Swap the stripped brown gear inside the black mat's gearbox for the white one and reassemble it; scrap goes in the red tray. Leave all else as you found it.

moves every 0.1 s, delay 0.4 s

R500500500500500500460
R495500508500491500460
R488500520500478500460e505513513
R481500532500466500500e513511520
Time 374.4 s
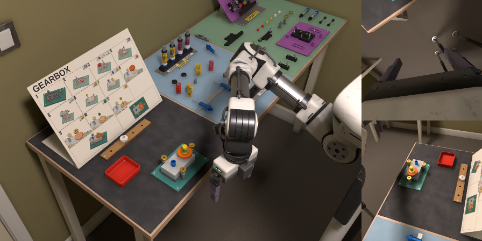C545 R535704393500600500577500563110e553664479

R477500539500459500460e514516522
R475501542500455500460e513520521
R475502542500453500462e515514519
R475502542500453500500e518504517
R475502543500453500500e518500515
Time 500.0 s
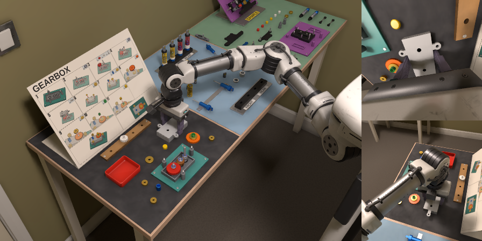C545 R494737478500600500421500562065e580681507

R501478497500500500460
R502471486500500500460e497483495
R503469474e496480493
R505470465e494481492
R506472459500500500466e492483491
R506476455e488485489
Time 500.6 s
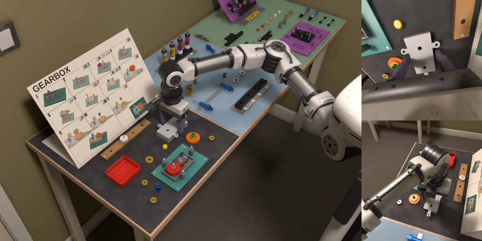C545 R495733477500600500421500562068e580679506

R507481454e487487488
R507491453e486490488
R507502455e485495489
R505519464e486505493
R503533475e488513497
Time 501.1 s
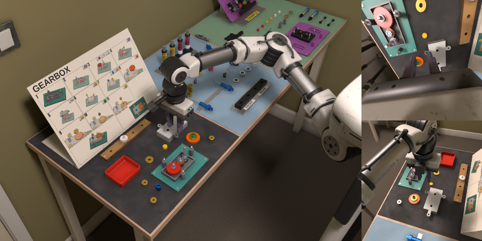C545 R498718458500600500421500562024e576669502

R502534486e492514500
R501526494e496510501
R500514499e499507502
R500505500
hold
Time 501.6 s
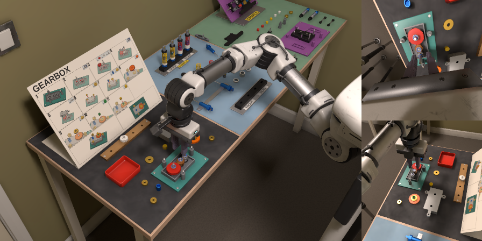C545 R501723438500600501422500562024e569669497

hold
hold
hold
hold
R500500500500500500484
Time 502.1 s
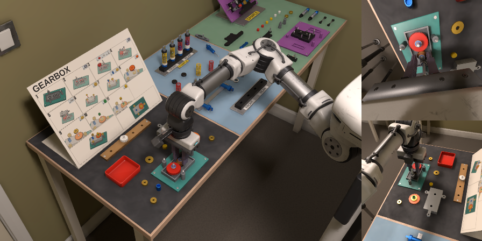C545 R501730436500600500421500562024e568672497

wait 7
R500499500
R500498500
hold
hold
hold
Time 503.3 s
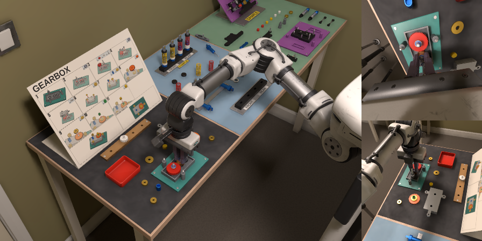C545 R501730436500600500421500562014e568672497

R500499500
hold
hold
hold
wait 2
R500499500
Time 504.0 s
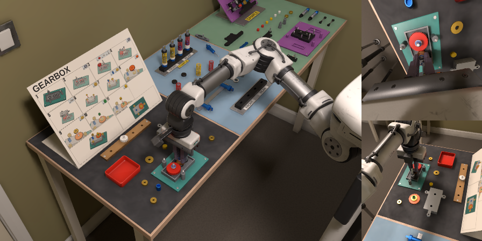C545 R501729436500600500421500562014e568672497

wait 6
R500499500
hold
hold
hold
hold
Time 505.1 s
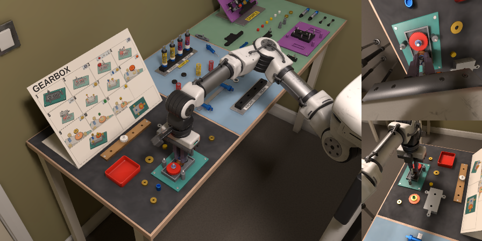C545 R501729436500600500421500562014e568672497

hold
hold
R500499500
hold
hold
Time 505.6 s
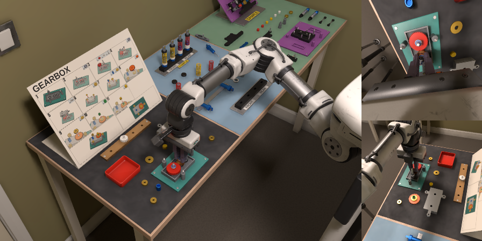C545 R501729436500600500421500562014e568671497

hold
R500497500
R498495501
R491494507
R483496514
R474504521e493504496
R469514525e489510495
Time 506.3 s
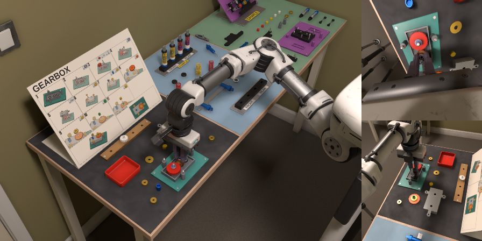C545 R501728436500600500421500562014e568671497

R470521525500500500500e489514496
R475525521e490515497
R484521514
R493515506
R498509502
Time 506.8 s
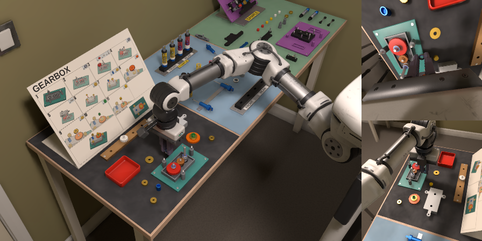C545 R489730446501600500421501562014e565673495

hold
R500501499
hold
R500501500
hold
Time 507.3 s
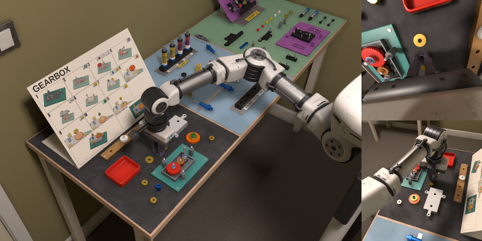C545 R483738451501600500421501562014e562679495

R500501500500500500511
hold
hold
hold
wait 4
R500488500500500500511
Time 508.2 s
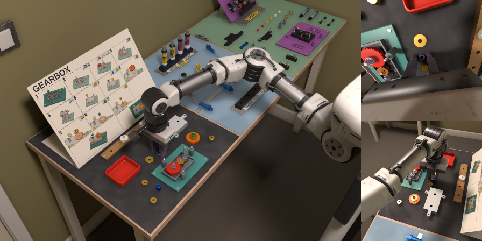C545 R483739450501600500421501562025e562679495

R501476500
R504474497e503485498
R510479492
R521482483
R530484476
R533489473e511490505
R531497475e510491504
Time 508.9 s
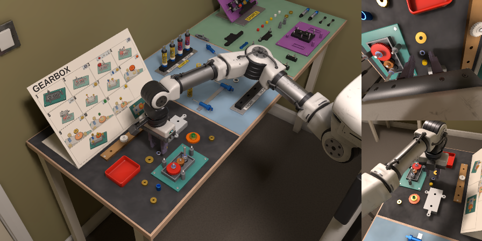C545 R484731450500600500421500562036e562676494

R521509483e505498503
R510518491e501506503
R503520497
R501516499
R500508500
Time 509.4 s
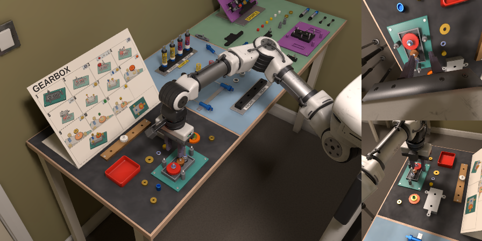C545 R499724439500600500421500562036e568670496

R500503500
hold
hold
hold
hold
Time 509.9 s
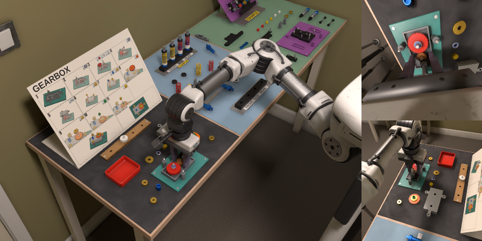C545 R501732437501600500421500562036e568673498

hold
hold
R500501500500500500478
hold
hold
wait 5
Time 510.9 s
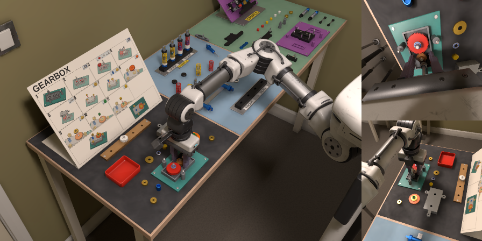C545 R501733437501600500421501562036e568673498

R500493500
R500485500
R499478500
R496475499e499487495
R483480497e490489489
R469487496e479496482
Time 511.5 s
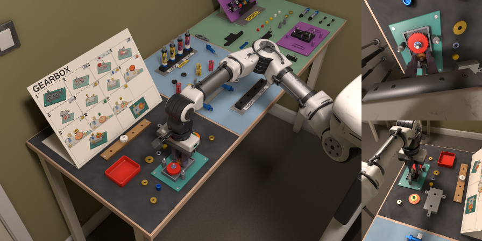C545 R501732436501600500421501562023e568673498

R457495495e471501476
R452499495e469504473
R450502495e467507470
R449505495e467510467
R449508495e468510463
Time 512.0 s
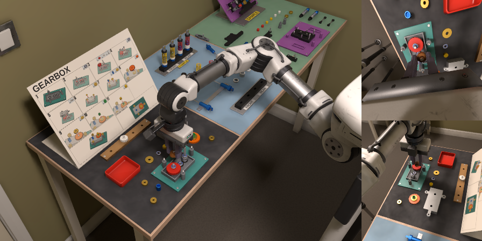C545 R494721435501600500421501562023e563669493

R452511495500500501500e471511462
R463513496
R475515497
R487510499
R495505500
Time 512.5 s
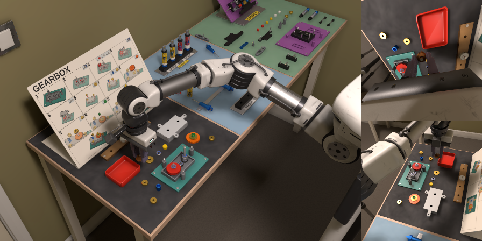C545 R468723432502600500421501562023e546673475

hold
hold
hold
hold
hold
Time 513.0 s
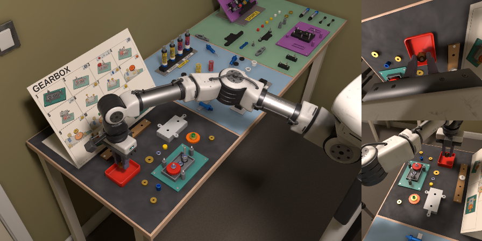C545 R456728430501600500421501562023e539677464

R501504500
R501509500
R500514500
R500516500
R500514500
R500510500
R500505500
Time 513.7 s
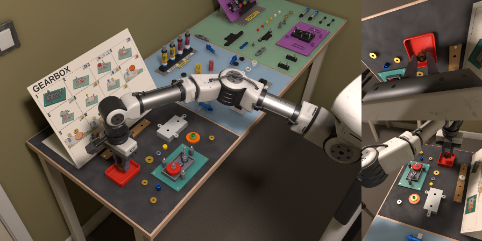C545 R456731430501600500421501562023e539678465

hold
hold
R500501500
R500500500500500500510
R500500500500500500509
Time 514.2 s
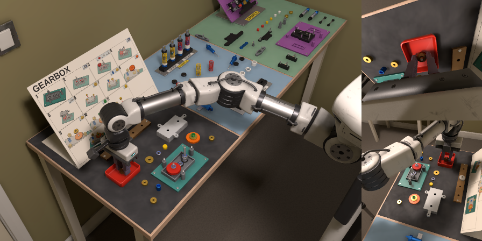C545 R456735430501600500421501562023e539681466

hold
hold
hold
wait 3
R500490500500500500504
R500480503e501489498
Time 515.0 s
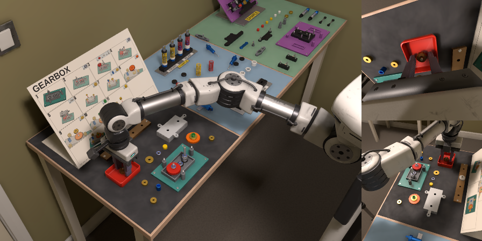C545 R456735430500600500421501562032e539681466

R499479515e503487501
R498486528e505492506
R497492541e506497510
R497495549e506500511
R497499552e505502510
R497503550e503504508
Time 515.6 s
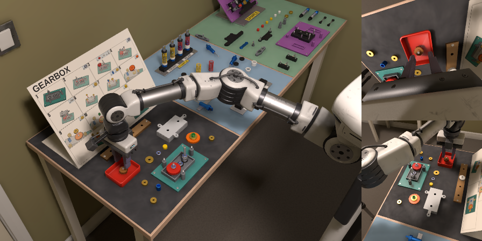C545 R456728435500600500421500562036e539678466

R498508537
R499511524
R499508511
hold
hold
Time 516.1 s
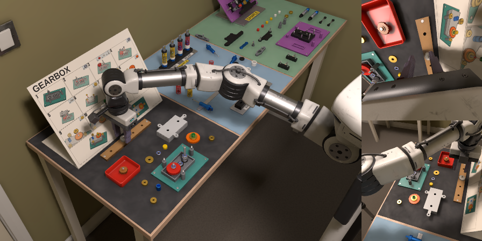C545 R454728460501600499421501562036e542678471

hold
R500500500
hold
hold
R500508500
R499514500
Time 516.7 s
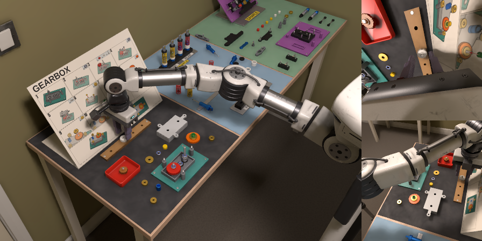C545 R453730464501600500421501562036e542680472

R499513500
R500507500
hold
hold
hold
R500500500500500500478
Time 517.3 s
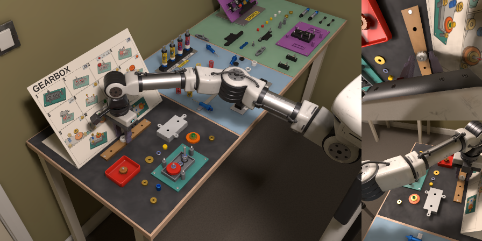C545 R453735464501600500421501562036e542682473

hold
hold
hold
hold
hold
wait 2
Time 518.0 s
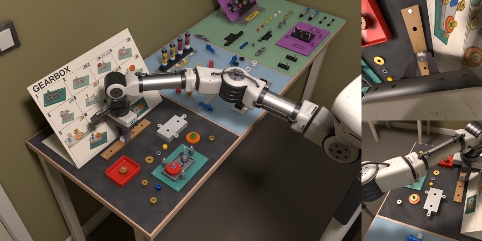C545 R453735464500600500421501562024e543682473

R500493500
R501487499
R510482493
R522481486e517484520
R534482481e525482528
R541486476500500499500e528484528
R544489473e527487525
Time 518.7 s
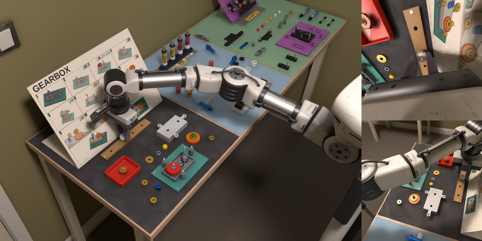C545 R454732464500600500421500562023e543681473

R545491472e526488522
R546493473e525490520
R546495473e523492517
R546498473e521492514
R544502473e518494511
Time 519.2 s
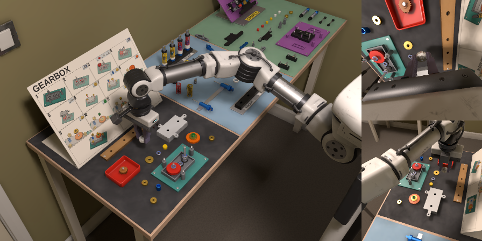C545 R474724452500600501421500562023e555673486

R534506479e512498508
R521510487e507502506
R510508494
hold
hold
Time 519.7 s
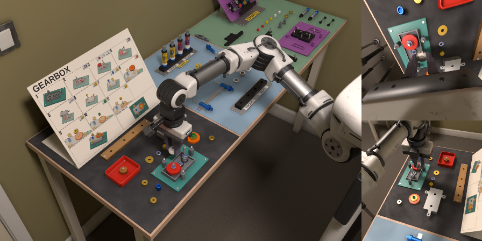C545 R498723439500600500421500562023e567668495

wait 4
R500505500
R500510500
R500513500
R500512500
R500509499
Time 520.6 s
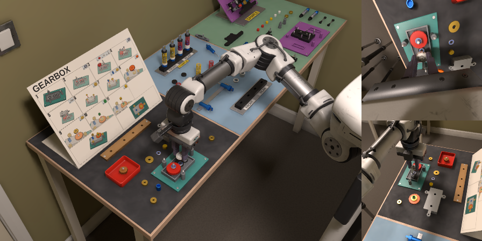C545 R501725437501600500421501562023e568669497

R500506500
R500506500
R500506500
hold
R500501500
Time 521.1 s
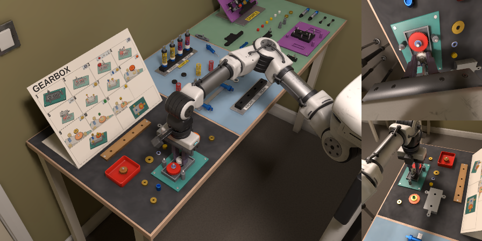C545 R502731436501600500421501562023e568672497

hold
hold
R500501500500500500513
hold
hold
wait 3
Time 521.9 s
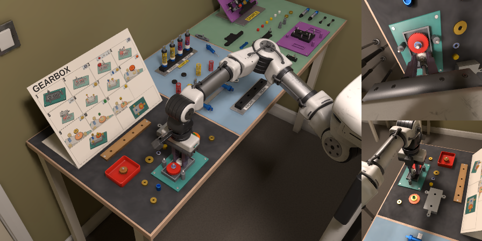C545 R502733436501600500421501562023e568673498

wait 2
R500487500500500500489e502491498
R498476502e503486497
R489481509e499493497
R478495518e494502497
R467509526e490509496
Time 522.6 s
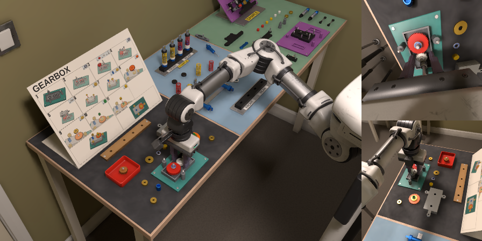C545 R502732436501600500421501562036e568673498

R463517530e487514495
R470523525e488516496
R481524516e492514498
R491516507
R497506503
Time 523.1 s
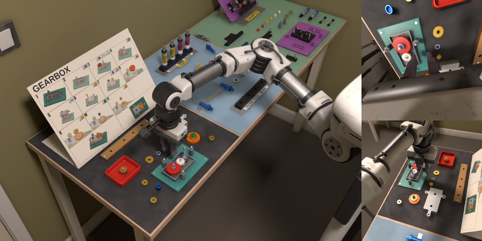C545 R491729445501600500421501562025e566671496

hold
hold
hold
hold
hold
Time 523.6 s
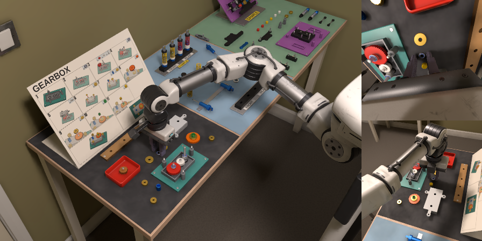C545 R483736451501600500421501562025e562677494

R500502500
R500504499
R500505499
R500504500
hold
R500501500
R500501500500500500483
hold
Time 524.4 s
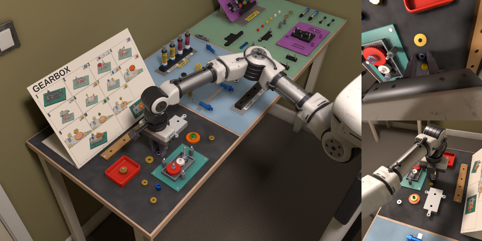C545 R483738450501600500421501562025e562678494

R500500500
hold
hold
hold
hold
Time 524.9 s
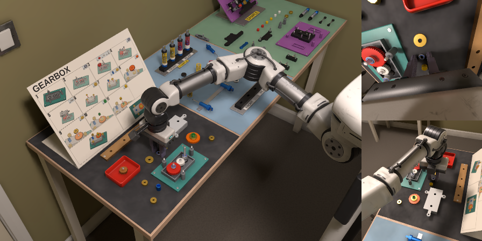C545 R483738451501600500421501562021e562678494

hold
R505491496
R511482491
R519475484e509483502
R526473479e511480502
R529474476e512482503
R529478476e510486502
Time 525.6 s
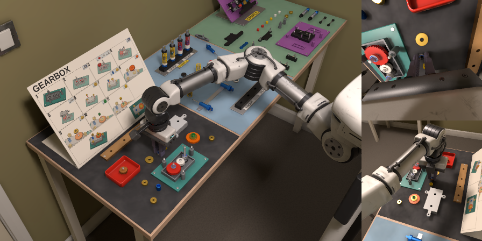C545 R485736449501600500421501562014e562678495

R523487481e507490501
R515496488
R507501494
hold
hold
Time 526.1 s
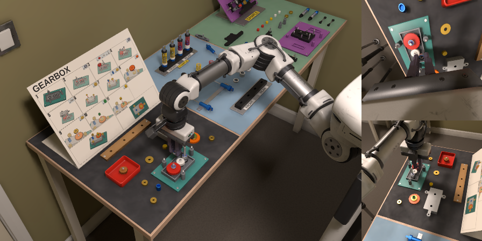C545 R499723438500600500421500562014e567669496

hold
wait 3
R500509500
R500517500
R500515500
R500508500
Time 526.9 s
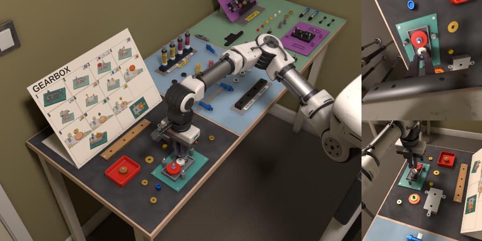C545 R501723436501600500421501562014e568668496

R500505500
R500505500
R500504500
hold
hold
